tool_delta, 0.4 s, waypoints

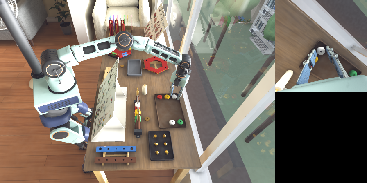R 270 885 748, -1 100 0, 83 0 -56, 42. Base. Camera 921, 2 75 66, 100 -2 0

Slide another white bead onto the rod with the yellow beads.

R500500502500500499486 B500500500
